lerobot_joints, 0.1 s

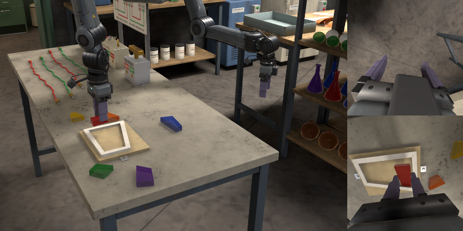R joints 23 114 -105 121 -8 -9 32, 33 -550 81, 0 0 -100, -80 60 0, 32. L joints 18 -7 -21 73 1 -92 21, 505 59 11, 0 0 -100, 0 -100 0, 94. Torso joints 566. Base. Camera 727 -1632 674, -33 84 -43, 93 36 -1
{"right_j1.pos": 22.5, "right_j2.pos": 114.3, "right_j3.pos": -105.4, "right_j4.pos": 121.2, "right_j5.pos": -8.4, "right_j6.pos": -8.8, "right_j7.pos": 32.1, "right_grip.pos": 34, "left_j1.pos": 17.7, "left_j2.pos": -7.0, "left_j3.pos": -21.0, "left_j4.pos": 73.0, "left_j5.pos": 1.2, "left_j6.pos": -92.0, "left_j7.pos": 20.8, "left_grip.pos": 100, "t1.pos": 565.7, "forward.pos": 0.0, "left.pos": 0.0, "turn_left.pos": 0.0}

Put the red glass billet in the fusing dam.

{"right_j1.pos": 21.9, "right_j2.pos": 112.5, "right_j3.pos": -107.0, "right_j4.pos": 120.2, "right_j5.pos": -6.5, "right_j6.pos": -9.6, "right_j7.pos": 29.2, "right_grip.pos": 0, "left_j1.pos": 17.7, "left_j2.pos": -7.0, "left_j3.pos": -21.0, "left_j4.pos": 72.9, "left_j5.pos": 1.3, "left_j6.pos": -91.9, "left_j7.pos": 20.8, "left_grip.pos": 100, "t1.pos": 565.8, "forward.pos": -0.1, "left.pos": 0.0, "turn_left.pos": 0.0}
